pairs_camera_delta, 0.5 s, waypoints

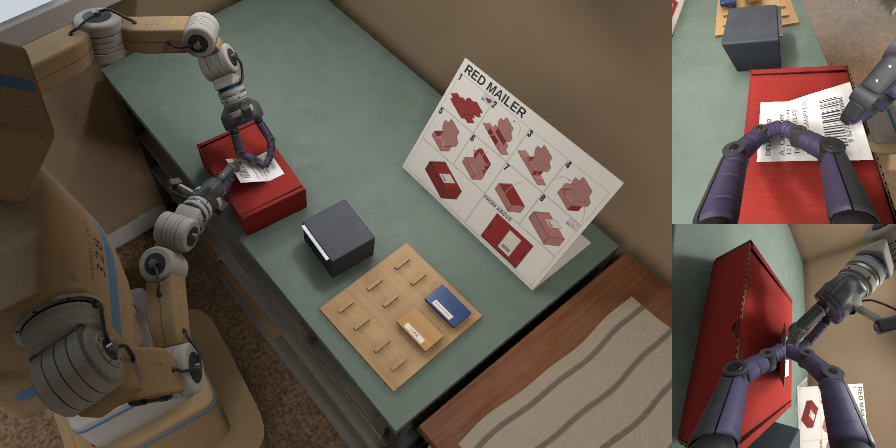R -222 -114 1391, 35 -55 76, 38 -67 -65, 0, tips 0 -5 145, 0 6 146. L -165 -138 1432, 37 89 28, -86 44 -26, 0, tips 0 2 144, 0 -7 145. Base. Camera 1985, 0 -53 -84

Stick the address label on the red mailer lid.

R: position x=-1 y=+0 z=-1 thumb thumb_x=+0 thumb_y=+14 thumb_z=-7 index index_x=+0 index_y=-21 index_z=-11 | L: position x=-9 y=+9 z=+6 rotation rx=+0.0 ry=-0.5 rz=+0.5 thumb thumb_x=+0 thumb_y=-27 thumb_z=-19 index index_x=+0 index_y=+41 index_z=-32 | base forward=+0 left=+0 turn_left=+0.0
